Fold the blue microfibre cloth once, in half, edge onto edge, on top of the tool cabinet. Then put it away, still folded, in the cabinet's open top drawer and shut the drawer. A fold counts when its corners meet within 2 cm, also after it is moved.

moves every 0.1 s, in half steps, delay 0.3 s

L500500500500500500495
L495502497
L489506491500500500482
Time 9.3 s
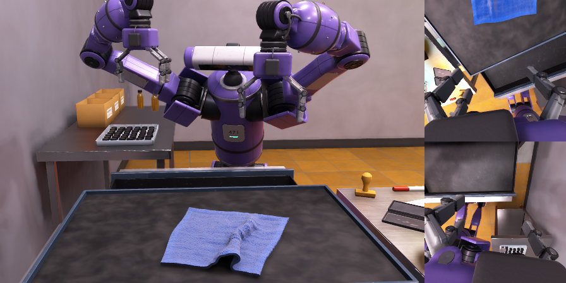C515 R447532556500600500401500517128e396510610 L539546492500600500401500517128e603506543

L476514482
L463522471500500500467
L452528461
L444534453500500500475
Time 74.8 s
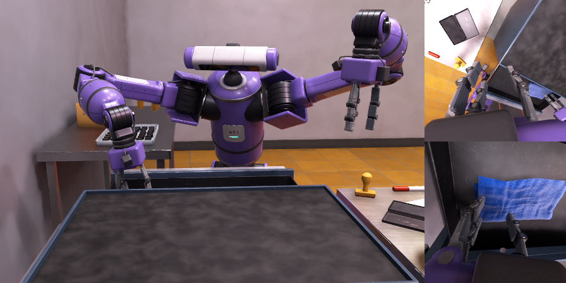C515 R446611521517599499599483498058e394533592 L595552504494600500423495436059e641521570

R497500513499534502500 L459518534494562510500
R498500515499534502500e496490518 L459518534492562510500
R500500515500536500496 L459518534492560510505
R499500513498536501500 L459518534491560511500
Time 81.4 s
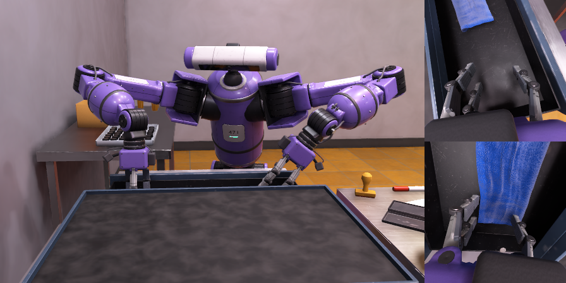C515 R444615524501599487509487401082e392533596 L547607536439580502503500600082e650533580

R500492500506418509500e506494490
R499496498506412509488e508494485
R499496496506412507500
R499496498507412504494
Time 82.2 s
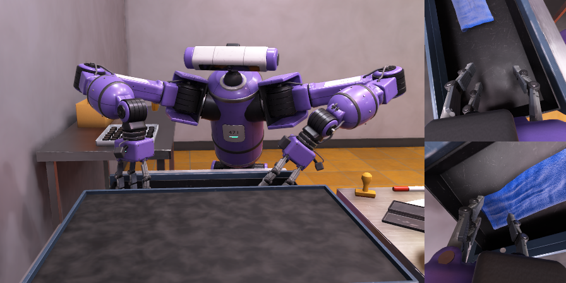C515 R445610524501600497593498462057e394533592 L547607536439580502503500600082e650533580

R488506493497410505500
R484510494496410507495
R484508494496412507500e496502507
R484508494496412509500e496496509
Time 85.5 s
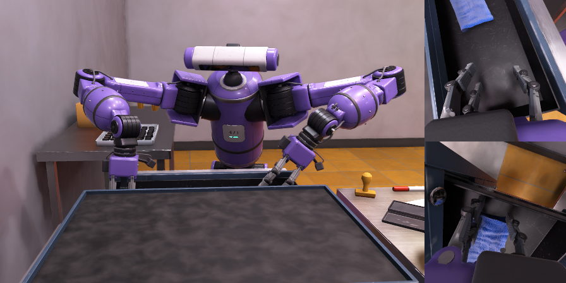C515 R434621518492599490484509598058e393537591 L547607536439580502503500600082e650533580

R499504498
R499504498
hold
hold
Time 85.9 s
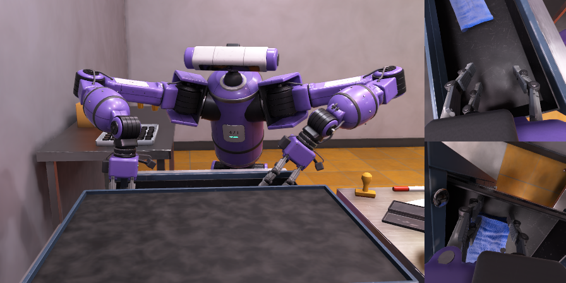C515 R434621517491599490485508598062e393538590 L547607536439580502503500600082e650533580

R498500501
R498496501
R498488499
R498478499
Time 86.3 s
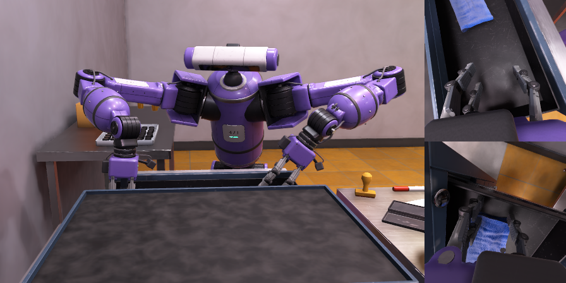C515 R434621517491599490485508598062e394538590 L547607535439580502503500600082e650533580

R498464501
R501456504
R503460503e502482506
R502470501
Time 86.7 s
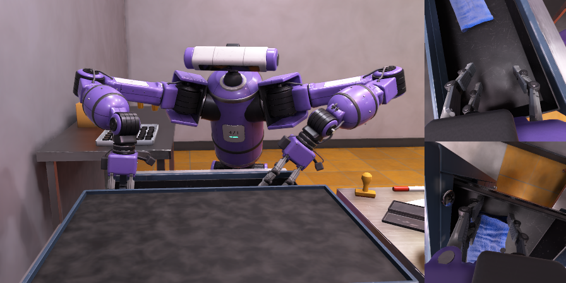C515 R434616517491599490485509598062e393536591 L546607535439580502503500600082e650533580

R502484499502500499500
R500496500
hold
hold
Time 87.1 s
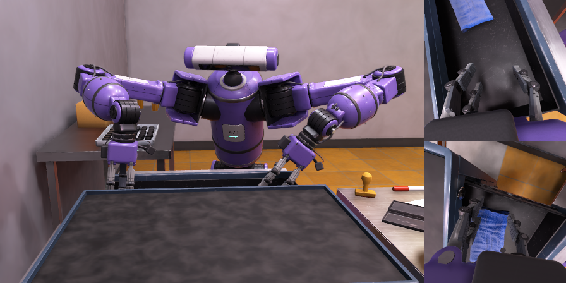C515 R434609518491599490485508599062e393533593 L547607535439580502503500600082e650533580

R501492504500500500497 L502492499501498498500
R500480508501502498490 L506480498505494495500
R502460514503504495500 L512464499508490492500
R502446522504506493480 L518452497509486489500
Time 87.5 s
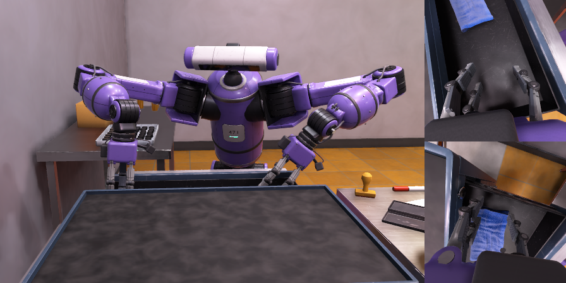C515 R434609518492599491485508599062e393533593 L547607535440580502502500600082e650533580

R503438534506508492500 L521440494511482487500
R502440545508508492487 L523430494512480484507
R499452558507506494500 L524428496514478482500
R495466574505504496486 L524430496514478482524
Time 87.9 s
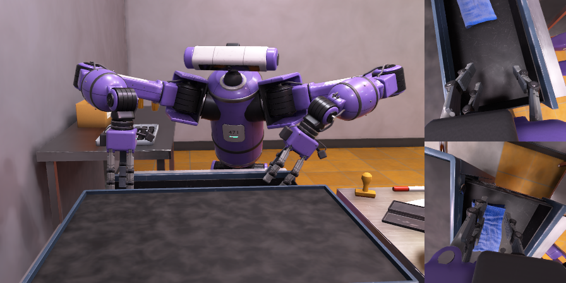C515 R435598523496600494490506599042e392531598 L550597535446584501491493599082e651532583

R493482589505502496500 L521434494512478484500
R493494597503500497486 L519440495510476483532
R492502602504500499500 L517450495508478485500
R492506602504500501494 L514460496507482488512
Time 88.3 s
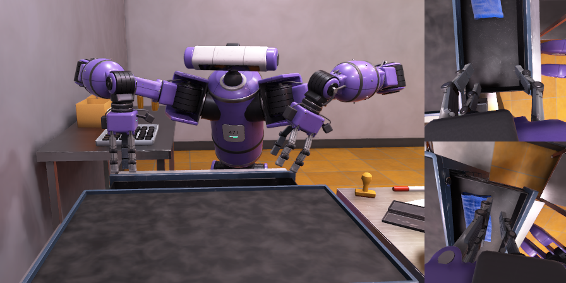C515 R434590538500600497493502600020e389529611 L556581533457590501473486595106e650530582

R494508599 L510474497506488490500
R495512595504500499495e499516594 L505484496504494493500
R495512586 L502492499
R495512572
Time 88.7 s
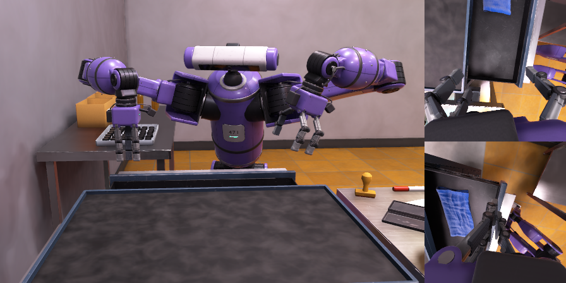C515 R433591560499600499493501600003e387530632 L559572533466594500459485590128e649528579

R497510551 L500500500500498500500
R498506532
R500504515 L501502498500500500500
hold
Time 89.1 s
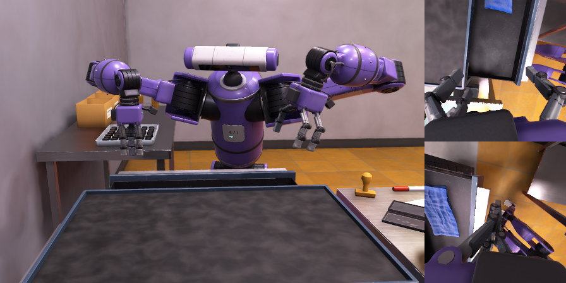C515 R432593576500600499493501600000e388534648 L559571533468595501457484589128e648528578

L500500500
hold
hold
R498500501
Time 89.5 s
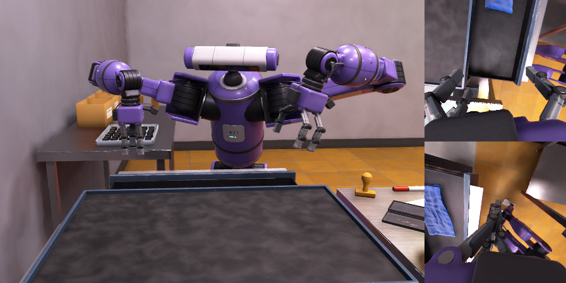C515 R432594578500600500493500600000e388534650 L559571532468595501457484589128e648528578

hold
hold
hold
hold
hold
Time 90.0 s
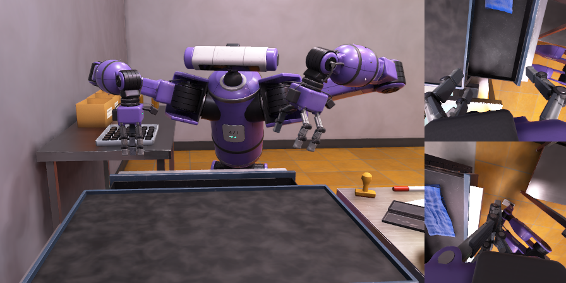C515 R432594578500600500493500600000e388534650 L559571532468595501457484589128e648528578

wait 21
R499512498
R499522498
R498520501499502498500e508478508
R496514501e516456512
R499512502e521444507
R504510499501498502500e521440494
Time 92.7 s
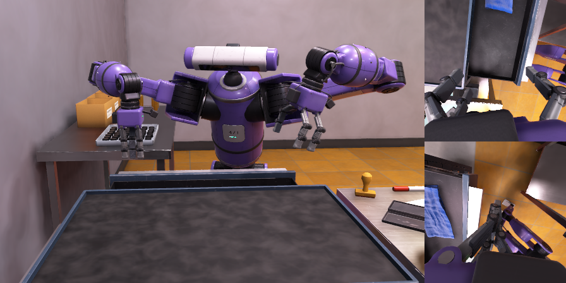C515 R431597578501600500494500600000e389532651 L559571532468595501457484589128e648528578

R503512497e519448493
R502512499e514464498
R500512500e514468498
R500512500e515466496
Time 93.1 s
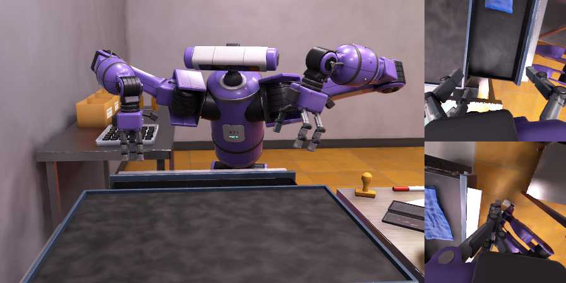C515 R432600578500600501493499600000e393520650 L559571532468595501457484589128e648528578

R500512500e514468498
R500510500e514476496
R500512500e509480495
R500512500e511478493
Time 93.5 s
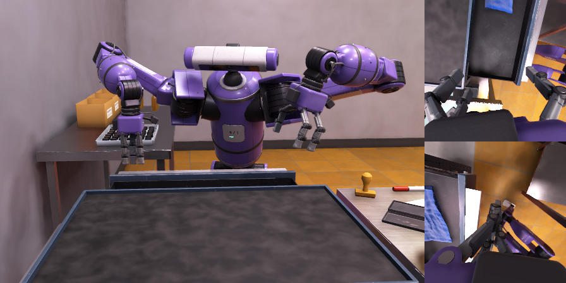C515 R432602577500600500493500600000e396514649 L559571532468595501457484589128e648528578

R499526498e514472482
R500550494e504482462
R502552483e487506454
R502536470e472534460
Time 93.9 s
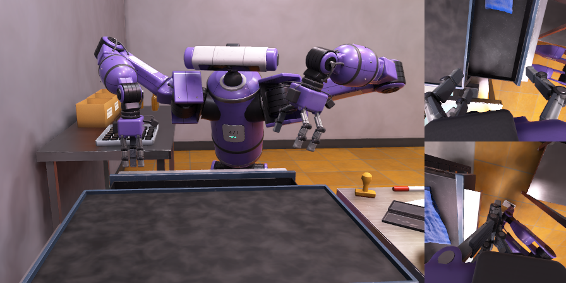C515 R432606577500600500493500600000e399509646 L559571533468595501457484589128e648528578

R502516454e462558459
R503504437
R505502420498500501500
R507502405
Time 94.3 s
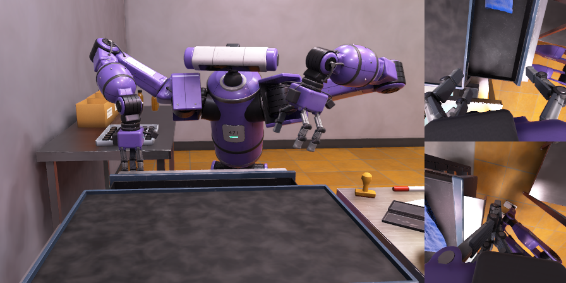C515 R432614571500600501493499600000e393516636 L559571532468595501457484589128e648528578

R508502398
R508500398e488636404
R508500400e509598402 L500500500
R508500400e520572405
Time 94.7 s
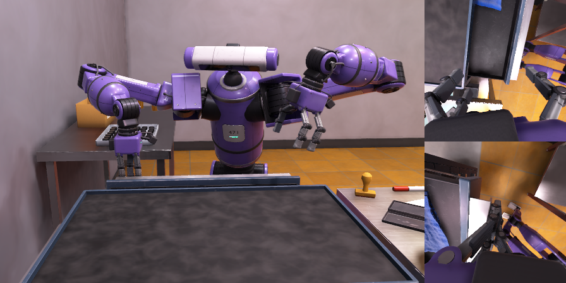C515 R433614552500600500493500600000e384544620 L559571532468595501457484589128e648528578

R509500402e527558410
R508500407e531546417
R505498420
R503498437
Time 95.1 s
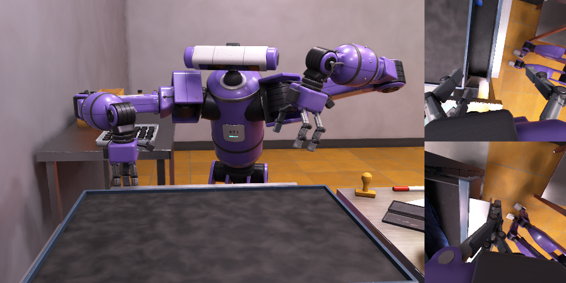C515 R435615534500600500493500600000e386559605 L559571532468595501457485589128e648528578

R504500453
R502498462
R501498473
R501500481
